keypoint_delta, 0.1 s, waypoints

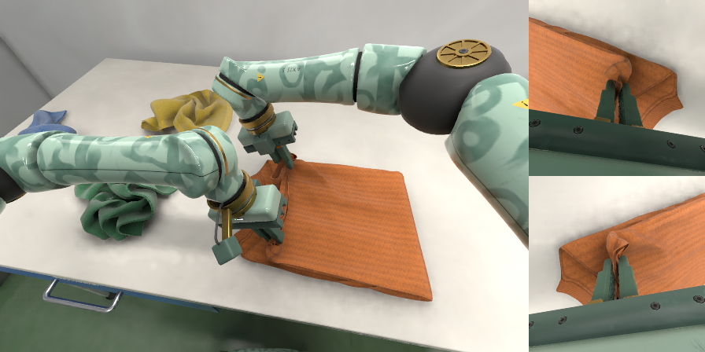R 50 388 339, 46 88 -11, 87 -47 -18, 7. L 18 387 163, 46 88 -10, -86 47 19, 7. Base. Head 0 52. Camera 1237, 0 79 62, 100 0 0

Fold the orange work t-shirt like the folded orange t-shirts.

R492502501505498499497502501 L495501502500499499492504501 B500500500 E499500
